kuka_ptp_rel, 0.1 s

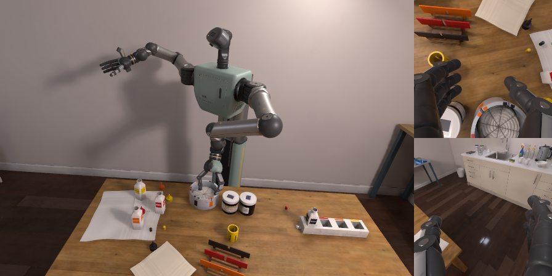R joints 87 126 -57 135 -46 -9 -155, 437 -558 609, 92 -22 -34, -22 -97 3, 126, tips 0 -75 145, 23 74 147, 0 74 147, -23 74 147. L joints 89 46 -116 131 -84 -51 -69, 468 272 204, 53 22 -82, 36 -93 -2, 66, tips 0 42 145, 23 -41 147, 0 -41 147, -23 -41 147. Torso joints 832. Base. Camera 1212 829 1007, -69 -54 -49, -64 77 5

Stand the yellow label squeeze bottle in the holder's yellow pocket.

R: PTP_REL {A1 0.10, A2 0.16, A3 -0.24, A4 0.15, A5 0.16, A6 -0.06, A7 -0.08}
L: PTP_REL {A1 2.46, A2 -5.66, A3 -2.81, A4 -2.21, A5 2.36, A6 2.12, A7 2.12}
SET_torso({t1 1.1})
